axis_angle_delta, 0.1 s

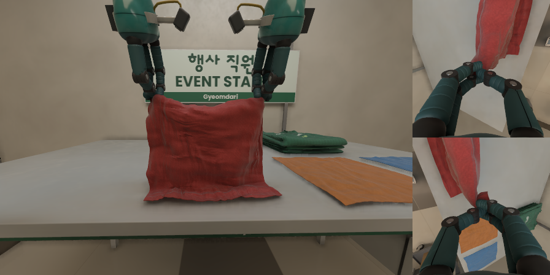R 484 -120 1005, 42 0 -91, 91 0 42, 0, tips 0 1 141, 12 -1 143, -12 2 144. L 480 109 1006, 42 0 -91, -91 0 -42, 0, tips 0 -1 141, 12 -3 146, -12 3 142. Base. Head 0 9. Camera 187 0 959, 99 0 -15, 0 -100 0

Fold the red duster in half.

right position: 2.2 0.0 -1.4; rotation: 0.01 1.00 0.01 2.5; thumb: 0.0 1.5 -1.0; index: 0.0 -1.2 -0.7; middle: 0.0 -1.5 -0.8
left position: 2.2 0.0 -1.4; rotation: 0.00 1.00 -0.01 1.9; thumb: 0.0 -1.4 -0.9; index: 0.0 1.7 -0.9; middle: 0.0 0.8 -0.5
base: 0.0 0.0 0.0
head: -0.1 0.0
